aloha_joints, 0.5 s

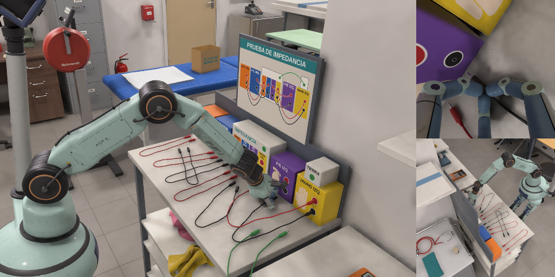R joints 17 44 85 -124 -17 -73, 668 -154 865, 56 5 -83, -82 -11 -56, 6, tips 0 -14 131, 9 4 132, -9 3 132. Torso joints 258. Camera -59 -963 1677, 44 77 -47, 87 -49 1
[0.293, 0.765, 1.484, -2.172, -0.305, -1.275, 0.04, 0.000, -0.014, 0.131, 0.009, 0.004, 0.132, -0.009, 0.003, 0.132, 0.258]

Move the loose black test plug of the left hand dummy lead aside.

[0.296, 0.718, 1.504, -2.235, -0.324, -1.211, 0.00, 0.000, -0.010, 0.130, 0.003, 0.002, 0.128, -0.003, 0.002, 0.128, 0.258]
